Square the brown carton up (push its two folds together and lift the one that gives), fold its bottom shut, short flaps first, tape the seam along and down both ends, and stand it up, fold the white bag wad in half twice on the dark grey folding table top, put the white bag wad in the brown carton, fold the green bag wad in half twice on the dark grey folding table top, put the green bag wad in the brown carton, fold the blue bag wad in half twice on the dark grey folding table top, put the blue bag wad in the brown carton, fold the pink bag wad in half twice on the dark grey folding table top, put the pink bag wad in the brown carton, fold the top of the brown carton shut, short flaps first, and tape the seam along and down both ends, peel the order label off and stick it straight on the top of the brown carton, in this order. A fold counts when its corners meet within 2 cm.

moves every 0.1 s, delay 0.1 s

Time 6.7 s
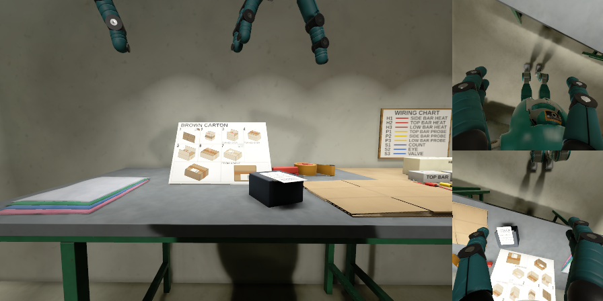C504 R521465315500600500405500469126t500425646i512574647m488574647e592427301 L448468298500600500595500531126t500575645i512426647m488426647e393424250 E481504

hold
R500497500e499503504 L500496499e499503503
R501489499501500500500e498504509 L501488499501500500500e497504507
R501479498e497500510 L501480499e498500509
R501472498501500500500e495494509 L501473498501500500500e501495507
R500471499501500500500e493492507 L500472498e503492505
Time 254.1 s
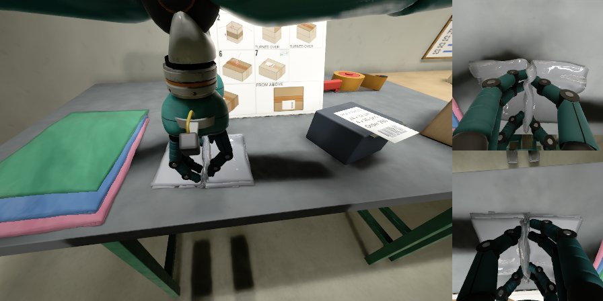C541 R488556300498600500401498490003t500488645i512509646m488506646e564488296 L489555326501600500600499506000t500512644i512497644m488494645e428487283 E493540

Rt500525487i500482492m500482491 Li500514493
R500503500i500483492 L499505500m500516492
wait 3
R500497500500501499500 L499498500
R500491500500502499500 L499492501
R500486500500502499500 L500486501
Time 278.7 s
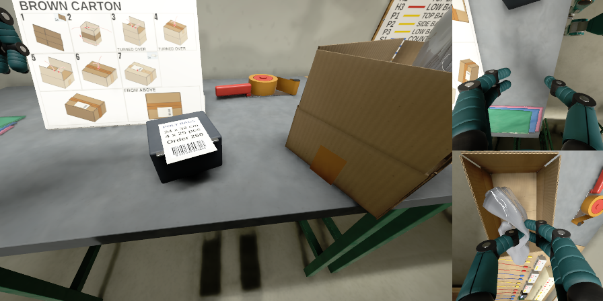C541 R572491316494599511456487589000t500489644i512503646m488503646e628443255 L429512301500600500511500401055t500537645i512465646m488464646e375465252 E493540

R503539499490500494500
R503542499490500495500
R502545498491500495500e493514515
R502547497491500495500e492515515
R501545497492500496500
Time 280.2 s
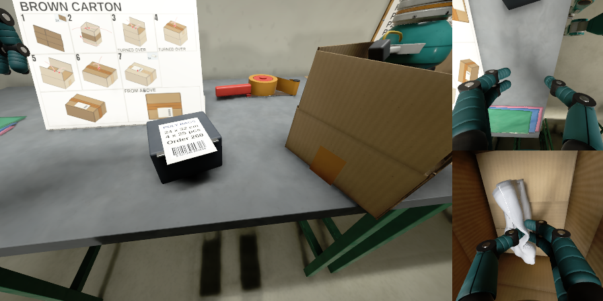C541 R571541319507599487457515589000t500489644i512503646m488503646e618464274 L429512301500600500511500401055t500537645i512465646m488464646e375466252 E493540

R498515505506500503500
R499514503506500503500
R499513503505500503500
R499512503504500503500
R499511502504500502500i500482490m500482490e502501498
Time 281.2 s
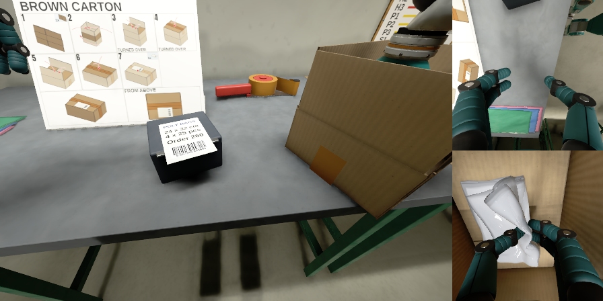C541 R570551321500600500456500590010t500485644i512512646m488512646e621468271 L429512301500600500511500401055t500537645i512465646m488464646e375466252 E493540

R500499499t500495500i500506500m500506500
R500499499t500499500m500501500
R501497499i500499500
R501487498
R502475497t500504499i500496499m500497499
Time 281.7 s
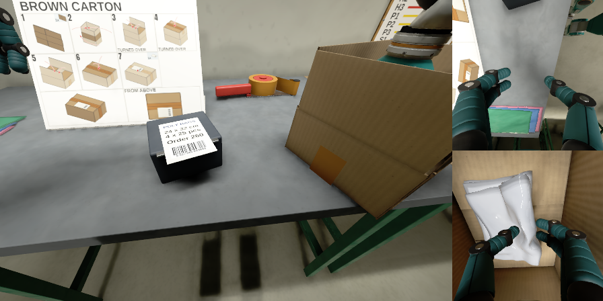C541 R570550321500600500456500590026t500478645i512521647m488521646e621467271 L429512301500600500511500401055t500537645i512465646m488464646e375466252 E493540

R502467496501500500500t500509497i500493498m500493498
R502462495501500501500t500502500i500498500m500499500
R504454494502500501500t500497501i500502501
R505447493503500502500
R505444492503500502500
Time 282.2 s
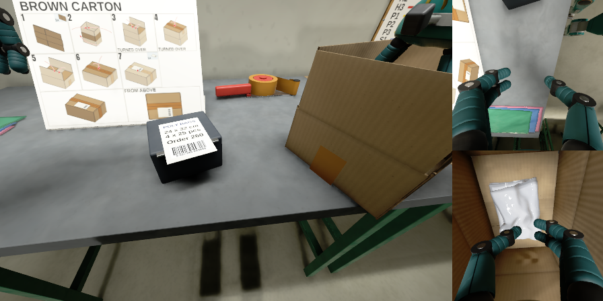C541 R572529318499600503456497590021t500480645i512519646m488519646e625458266 L429512301500600500511500401055t500537645i512465646m488464646e375466252 E493540

R505444493503500502500
R505444493503500502500
R505448494503500502500
R503468496e502485490
R501489499e500493497
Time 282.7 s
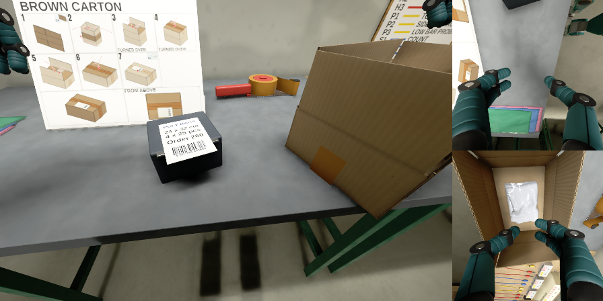C541 R575500315495599510456489589024t500479645i512520647m488519646e629446255 L429512301500600500511500401055t500537645i512465646m488464646e375466252 E493540

hold
hold
hold
B500501500
B500503500
B500506500
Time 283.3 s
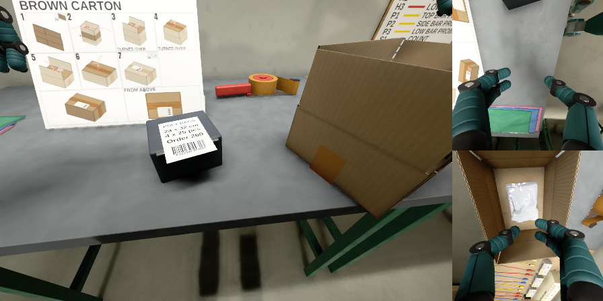C541 R575499315495599509456489589024t500479645i512520647m488519646e629444255 L429512301499600500511500401055t500537645i512465646m488464646e375465252 E493540

B501508500
B501510500
B501511500
B501513500
B501516500
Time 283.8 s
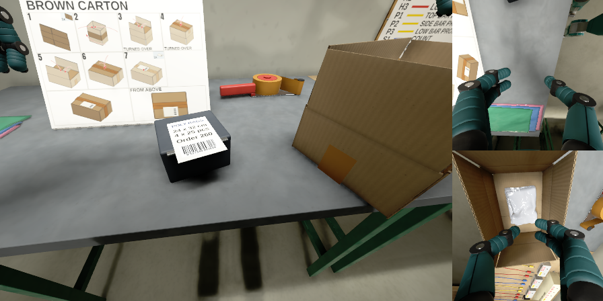C541 R575499315495599509456490589024t500479645i512520647m488519646e629444254 L429512301499600500511500401055t500537645i512465646m488464646e375465252 E493540

B501518500
B501520500
B502521500
B502523500
B502525500
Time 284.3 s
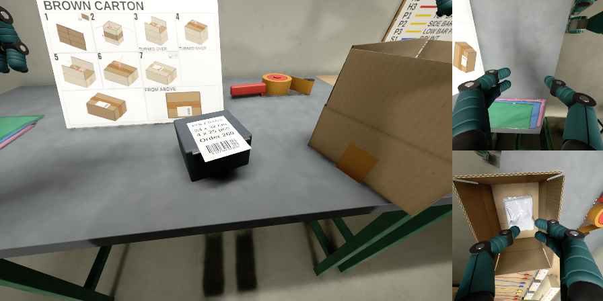C541 R575499315495599509456489589024t500479645i512520647m488519646e629444255 L429512301500600500511500401055t500537645i512465646m488464646e375465252 E493540

B502527500
B502528500
B502530500
B502532500
B502533500
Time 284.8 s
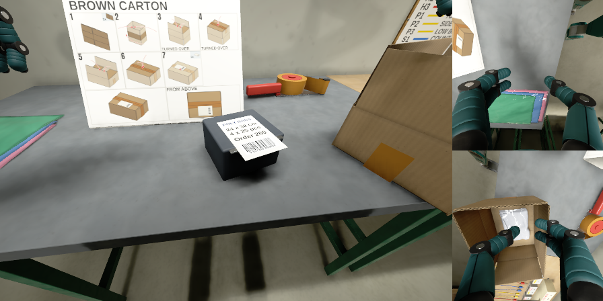C541 R575499315495599509456489589024t500479645i512520647m488519646e629444255 L429512301499600500511500401055t500537645i512465646m488464646e375465252 E493540

B502534500
B502535500
B503536500
B503537500
B503538500
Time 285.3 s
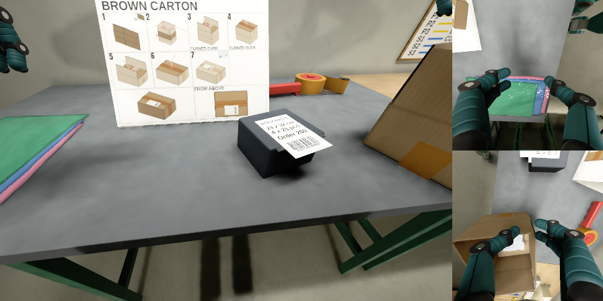C541 R575499315495599509456489589024t500479645i512520647m488519646e629444255 L429512301499600500511500401055t500537645i512465646m488464646e375465252 E493540

B502538500
B502539500
B503540500
B503540500
B503540500
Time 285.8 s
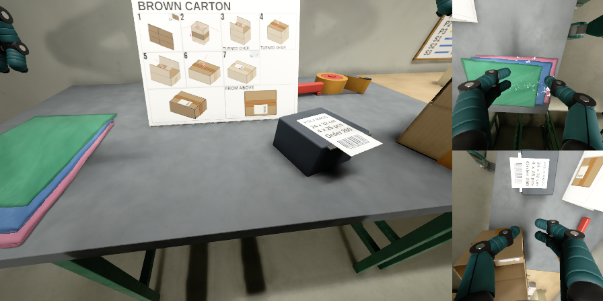C541 R575499315495599509456489589024t500479645i512520647m488519646e629444255 L429512301499600500511500401055t500537645i512465646m488464646e375465252 E493540

B503540500
B503541500
B503541500
B503540500
B502540500
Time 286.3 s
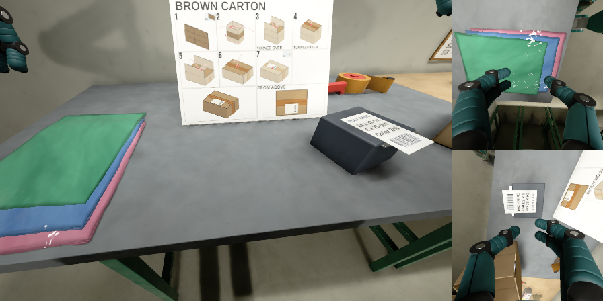C541 R575499315495599509456489589024t500479645i512520647m488519646e629444255 L429512301500600500511500401055t500537645i512465646m488464646e375465252 E493540

B502540500
B503539500
B503538500
B503537500
B503537500
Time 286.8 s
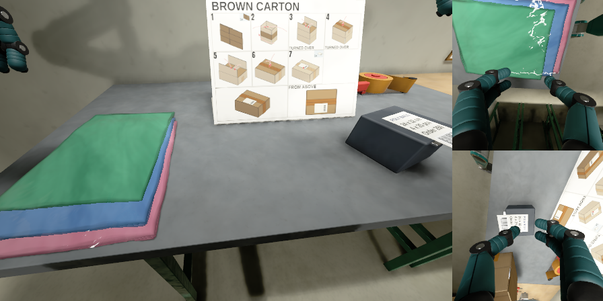C541 R575499315495599509456489589024t500479645i512520647m488519646e629444255 L429512301500600500511500401055t500537645i512465646m488464646e375465252 E493540

B502536500
B502535500
B502533500
B502532500
B502531500
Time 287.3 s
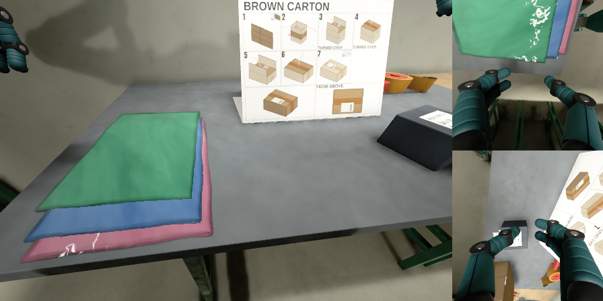C541 R575499315495599509456490589024t500479645i512520647m488519646e629444255 L429512301500600500511500401055t500537645i512465646m488464646e375465252 E493540

B502530500
B502528500
B502526500
B502524500
B502523500
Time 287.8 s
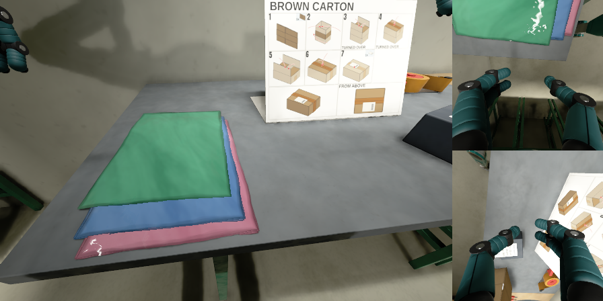C541 R575499315495599509456490589024t500479645i512520647m488519646e629444255 L429512301500600500511500401055t500537645i512465646m488464646e375465252 E493540

B502521500
B501519500
B501517500
B501515500
B501513500
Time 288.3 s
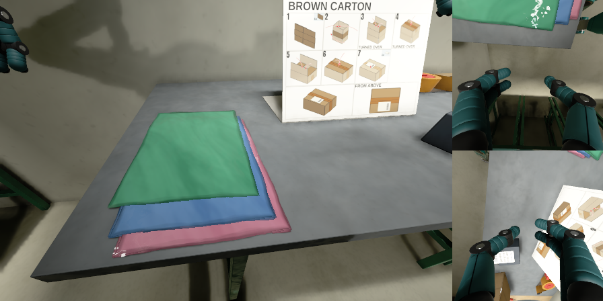C541 R575499315495599509456490589024t500479645i512520647m488519646e629444255 L429512301500600500511500401055t500537645i512465646m488464646e375465252 E493540

B501511500
B501509500
B500507500
B500505500
hold
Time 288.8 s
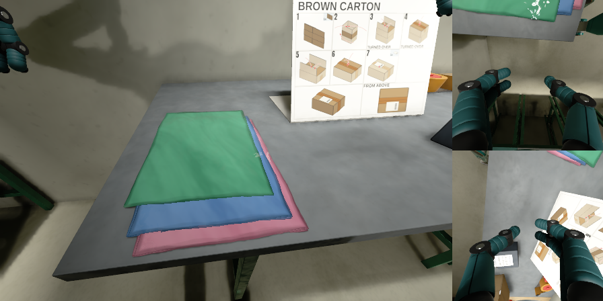C541 R575499315495599509456490589024t500479645i512520647m488519646e629444254 L429512301500600500511500401055t500537645i512465646m488464646e375465252 E493540

hold
hold
hold
hold
hold
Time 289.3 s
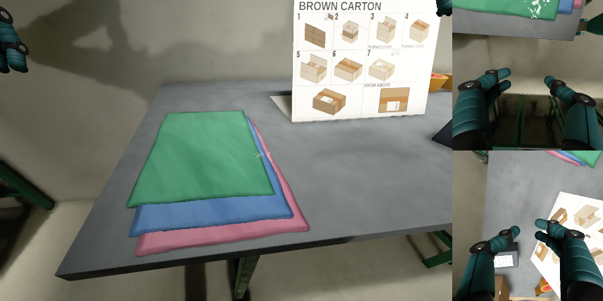C541 R575499315495599509456490589024t500479645i512520647m488519646e629444255 L429512301499600500511500401055t500537645i512465646m488464646e375465252 E493540

R500504501499500500500e500506503 L500505500499500500500
R500514501498500500500e501517507 L500514500498500500500e499519506
R500524501e503528509 L500524500e496533509
R500528501499500499500e504533508 L500528500499500500500e495538510
R500526500e504532505 L500526500e495536508
